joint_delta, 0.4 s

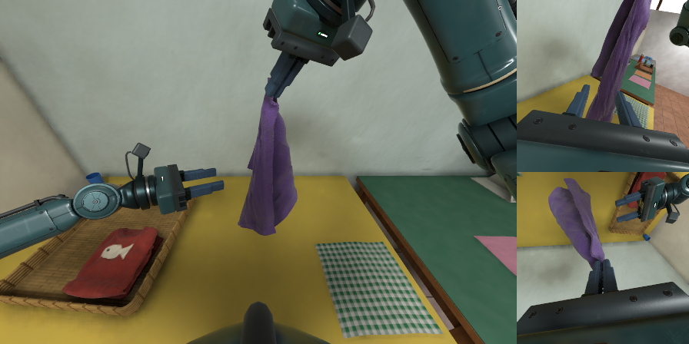R joints 102 23 -51 97 88 -101 -128, 455 -29 545, 41 42 -81, -45 87 22, 4. L joints 50 70 -58 128 111 -14 -35, 443 104 349, 48 -87 -14, -88 -48 0, 47. Torso joints 444. Base. Head 0 36. Camera 116 0 608, 81 0 -59, 0 -100 0

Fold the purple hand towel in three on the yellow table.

R499501500502500500508496 L523509468511477526530500 T501 B500500500
